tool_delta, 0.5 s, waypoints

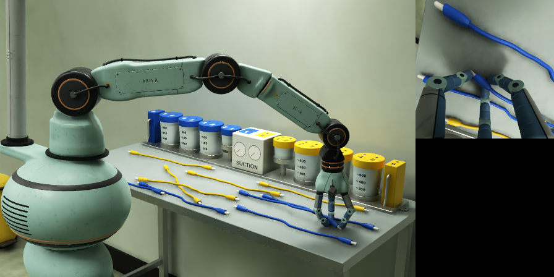R 350 660 1507, 3 100 -3, -75 5 66, 24, tips 0 -33 146, 12 8 147, -11 6 146. Base. Camera 676, 0 27 96, 100 0 0

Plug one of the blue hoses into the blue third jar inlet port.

R501503497543500500501t500500500i501498499m497502502 B500500500
